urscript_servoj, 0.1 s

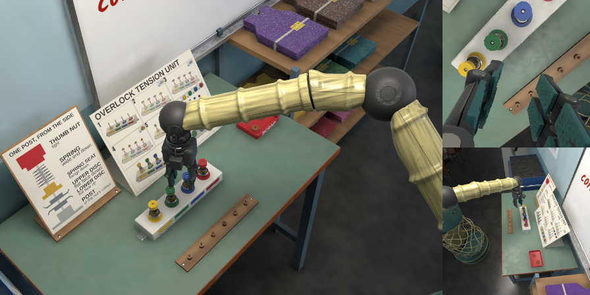R joints 125 2 53 75 -45 -71 97, 812 141 206, 1 1 -100, -70 -71 -1, 42. Torso joints 588. Camera 32 509 1291, 56 -36 -75, -55 -84 -1
servoj([2.1802, 0.0417, 0.9172, 1.3120, -0.7817, -1.2379, 1.6999])
rq_move(160)
set_torso([0.588])

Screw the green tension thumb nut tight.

servoj([2.1893, 0.0525, 0.9179, 1.3432, -0.7803, -1.2308, 1.7115])
set_torso([0.589])
